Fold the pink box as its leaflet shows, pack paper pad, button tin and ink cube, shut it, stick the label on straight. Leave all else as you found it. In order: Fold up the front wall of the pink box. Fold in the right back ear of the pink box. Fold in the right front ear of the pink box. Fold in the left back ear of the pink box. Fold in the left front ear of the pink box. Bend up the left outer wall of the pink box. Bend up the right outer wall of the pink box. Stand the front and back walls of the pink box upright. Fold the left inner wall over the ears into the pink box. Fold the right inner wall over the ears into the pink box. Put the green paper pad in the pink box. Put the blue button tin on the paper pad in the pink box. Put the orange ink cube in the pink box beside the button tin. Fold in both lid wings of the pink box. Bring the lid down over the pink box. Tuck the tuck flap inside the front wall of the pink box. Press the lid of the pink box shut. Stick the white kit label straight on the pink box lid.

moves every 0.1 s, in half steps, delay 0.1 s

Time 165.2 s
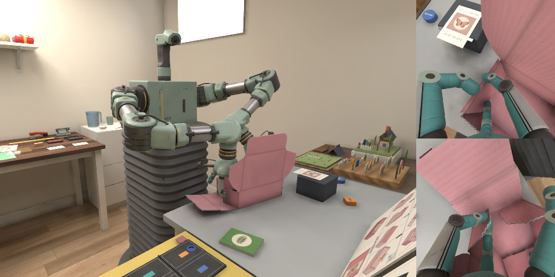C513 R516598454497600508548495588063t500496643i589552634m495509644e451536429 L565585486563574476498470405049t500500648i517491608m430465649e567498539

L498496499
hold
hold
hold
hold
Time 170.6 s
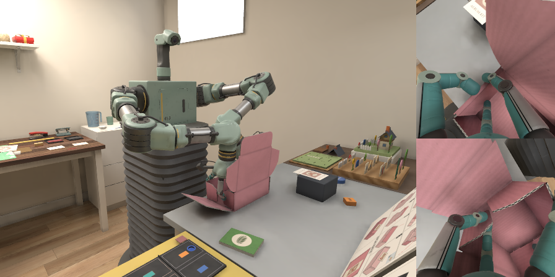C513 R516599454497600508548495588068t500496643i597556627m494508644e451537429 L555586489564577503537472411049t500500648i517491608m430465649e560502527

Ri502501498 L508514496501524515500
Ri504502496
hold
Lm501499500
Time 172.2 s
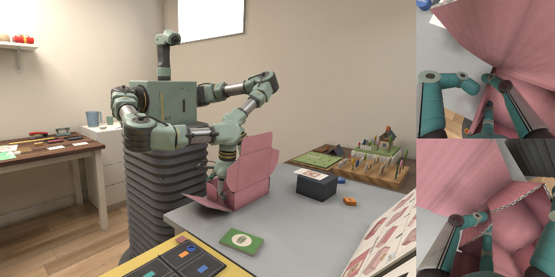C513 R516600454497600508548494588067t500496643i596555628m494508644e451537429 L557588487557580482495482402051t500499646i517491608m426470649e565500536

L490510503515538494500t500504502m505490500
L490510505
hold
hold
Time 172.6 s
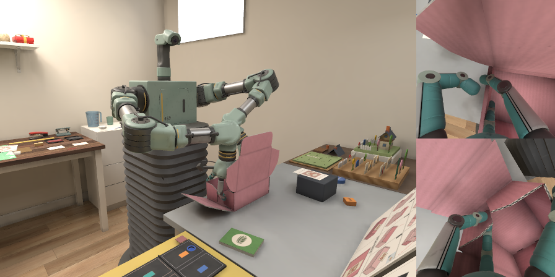C513 R516600454497600508548494588068t500496643i596555628m494508644e451537429 L557588486556579477478487403053t500495645i517491608m425474648e565498536

Lt500508504
Lm505486500
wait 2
L493502508501494496500
L490496509496484492500
L489490507493484489500
L487488500491492489500
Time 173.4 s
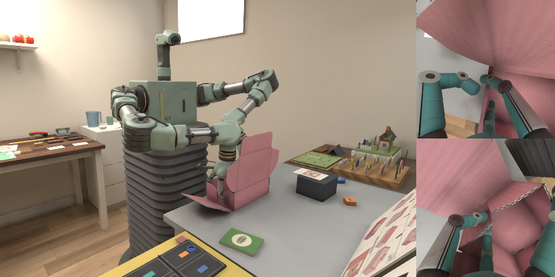C513 R516600454497600508548495588068t500496643i596555628m494508644e451537429 L556588486558579478482486403051t500497645i517491608m426473648e565498535

L488494498494504492500
L489504496501514498500m503490500
L491516497505516504500m504491500
L491520497507516505500t500506503m505492501
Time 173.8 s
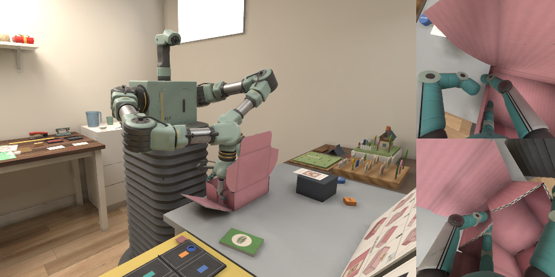C513 R516600454497600508548494588068t500495643i597555628m494508644e450537429 L556587487561576477485483403052t500497645i517491608m426470648e563498533

L491516497m506491501
L490516499
hold
hold
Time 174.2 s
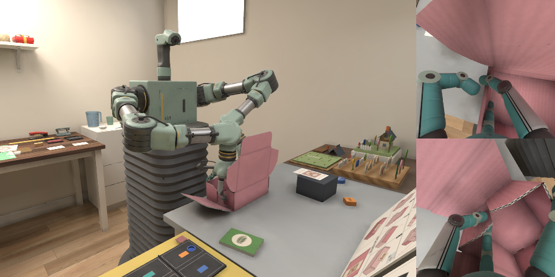C513 R516600454497600508547495588068t500495643i597555628m494508644e451537429 L556588486558578476481484403054t500494643i517491608m425470648e564499534

L492508506501492496500
L492500510496478492500
L492490510493468485500
L491482507488466479500
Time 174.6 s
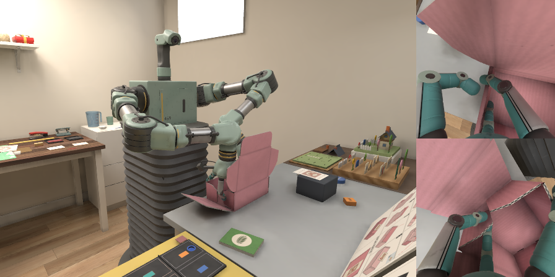C513 R516600454497600508547495588068t500495643i597555628m494508644e451537429 L556588487561577479487484402052t500496645i517491608m427469648e563499533

L493482502489474482500t500504502
L496486501494486487500t500503502
L496492499496508492500
L493496495498526495500
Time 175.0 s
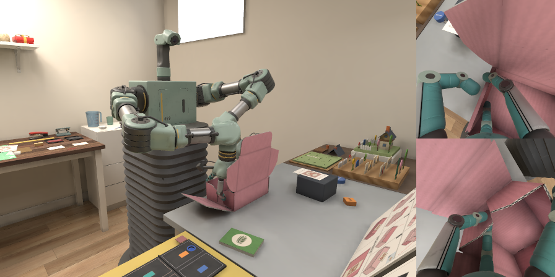C513 R516600454497600508547495588068t500495643i596555628m494508644e451537429 L555586487569570484499479402051t500502648i517491608m429463648e558499527

L492498497499528496500e499488502
hold
hold
hold
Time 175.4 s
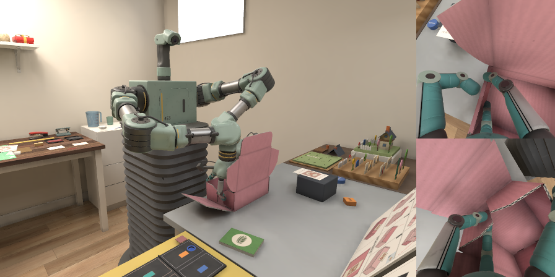C513 R516600454497600508548495588068t500495643i596555628m494508644e451537429 L554586486568569475487479403052t500503649i517491608m429463648e558497526

hold
L504504501504498506500
L506508502507494511500
L508514503510496514500
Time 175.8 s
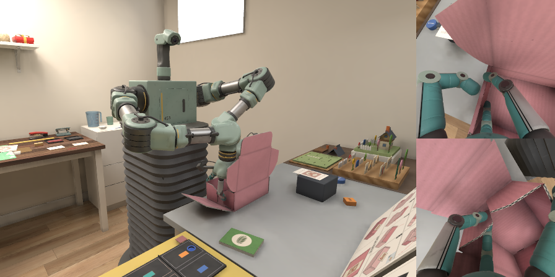C513 R516600454497600508548494588068t500495643i596555628m494508644e451537429 L554586486567570477488480403051t500503649i517491608m430464649e558497527

L506516502511502512500
L503524503511510512500t500501500
L502528505511512510500t500502501
L500530506509510510500t500502501
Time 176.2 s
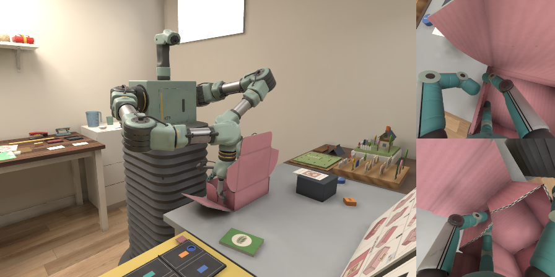C513 R516600454497600508548495588068t500495643i596555628m494508644e451537429 L555586486563574478487482402050t500501647i517491608m429463648e560497530

hold
hold
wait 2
R500508500 L499520510504500501500
R500504500 L497512509501496498500
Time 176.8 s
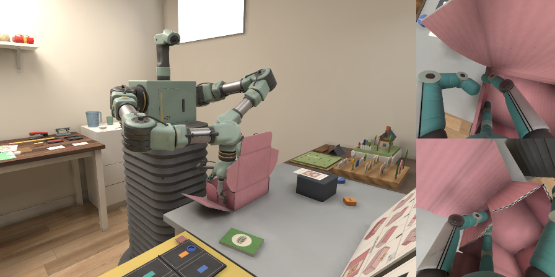C513 R516600454497600508548495588068t500495643i596555628m494508644e451537429 L555587485562575477485483403050t500500646i517491608m428464648e562497531

R500502500 L497504509498494495500
R500498500 L497498508496494492500
L497496508496496494500
hold
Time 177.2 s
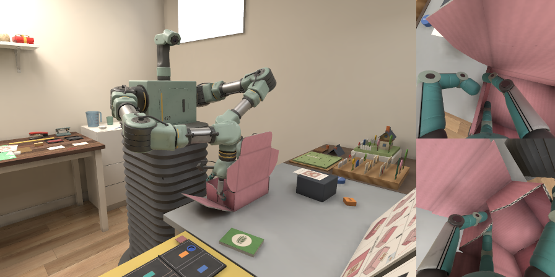C513 R516599454497600508548495588068t500495643i596555628m494508644e451537429 L555586486564573478487482403051t500501647i517491608m429464648e560497530

Ri503503497
R498500499i504503496 L499498504501500498500t500499500
hold
Ri499499501 L499498502t500501500
